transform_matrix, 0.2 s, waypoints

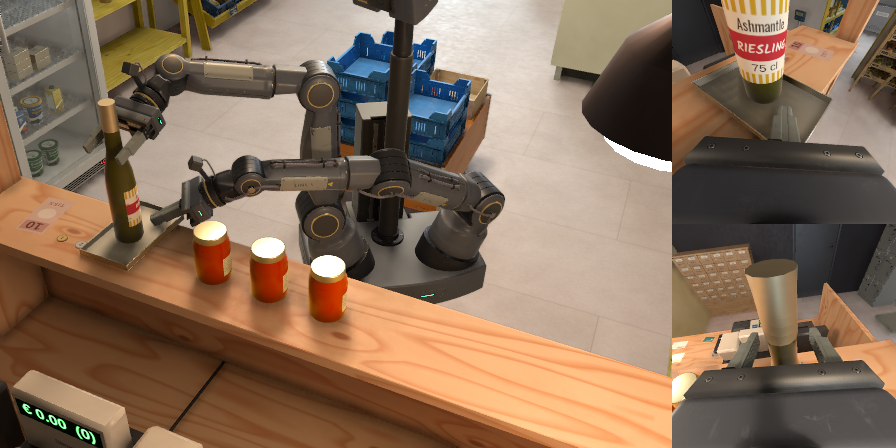R 235 -655 1456, 73 -59 -35, -63 -78 0, 72. L 183 -582 1251, -2 -91 -42, -100 2 0, 0. Camera 1529 -449 2207, -79 15 -59, 17 98 2
right matrix: 0.269 -0.631 0.727 0.235 -0.219 -0.776 -0.592 -0.655 0.938 0.000 -0.347 1.456; gripper: 0.072
left matrix: -0.010 -1.000 -0.015 0.183 -0.422 0.018 -0.906 -0.582 0.906 -0.003 -0.422 1.251; gripper: 0.000

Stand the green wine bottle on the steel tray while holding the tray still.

right matrix: 0.269 -0.631 0.727 0.215 -0.218 -0.775 -0.593 -0.639 0.938 0.001 -0.346 1.458; gripper: 0.076
left matrix: -0.010 -1.000 -0.017 0.182 -0.438 0.020 -0.899 -0.582 0.899 -0.002 -0.438 1.244
